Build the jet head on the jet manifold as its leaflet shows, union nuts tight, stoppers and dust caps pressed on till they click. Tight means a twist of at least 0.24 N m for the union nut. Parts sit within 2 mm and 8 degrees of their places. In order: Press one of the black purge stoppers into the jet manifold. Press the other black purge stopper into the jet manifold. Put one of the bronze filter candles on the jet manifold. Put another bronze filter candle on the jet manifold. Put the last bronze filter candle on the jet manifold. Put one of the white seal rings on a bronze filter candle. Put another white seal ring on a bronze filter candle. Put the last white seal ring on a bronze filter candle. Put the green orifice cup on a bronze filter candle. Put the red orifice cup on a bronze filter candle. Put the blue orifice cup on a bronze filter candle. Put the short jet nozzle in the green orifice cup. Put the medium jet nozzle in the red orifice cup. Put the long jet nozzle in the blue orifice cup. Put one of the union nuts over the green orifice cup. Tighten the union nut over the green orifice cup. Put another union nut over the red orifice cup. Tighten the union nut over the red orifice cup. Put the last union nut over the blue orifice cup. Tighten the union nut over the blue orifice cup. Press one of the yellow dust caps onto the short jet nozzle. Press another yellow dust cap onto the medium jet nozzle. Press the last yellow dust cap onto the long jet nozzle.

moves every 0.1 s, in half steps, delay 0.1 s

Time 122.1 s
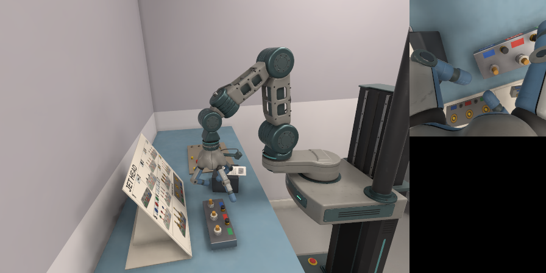C521 R501620437500600500415500447033t500474627i624500638m500526627r376500638e559513450

R504500612502486499500
R504500612500486500500
R505500614500486500500
R503500614500486500500
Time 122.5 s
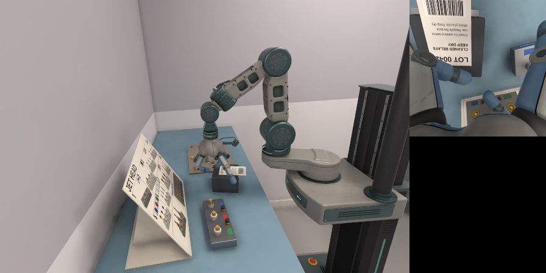C521 R502620461500600499422500438033t500474627i624500638m500526627r376500638e561513461

R501500612503484500500
R504500612503484500500
R504500612501486502500
R504500612500486500500
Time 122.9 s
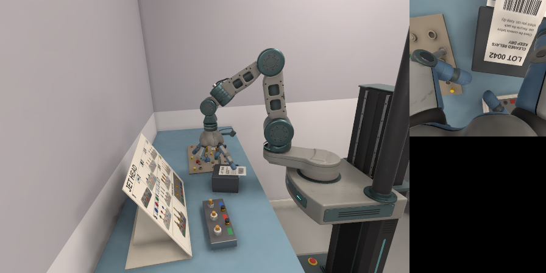C521 R503620485500600500430500429033t500474627i624500638m500526627r376500638e560514471

R504500612500486500500
R504500612501486502500
R504500612501486502500
R504500612503484500500
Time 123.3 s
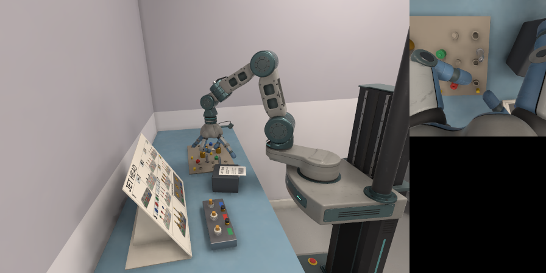C521 R503620509500600499438499422033t500474627i624500638m500526627r376500638e558516483

R503500614503484500500
R504502612501486502500
R504502612501486502500
R503504611501486502500
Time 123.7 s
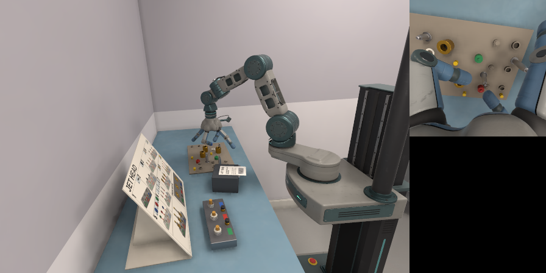C521 R504620533500600499447500415033t500474627i624500638m500526627r376500638e555520496

R503506605501486502500
R503510592503488500500
R503510574503490500500
R500512550501494502500
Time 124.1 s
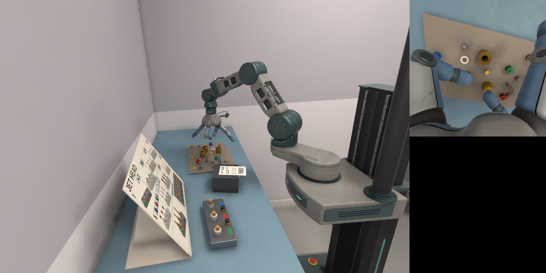C521 R505621555500600499456499410033t500474627i624500638m500526627r376500638e552527509

R501512528501498502500
R500508513
hold
hold
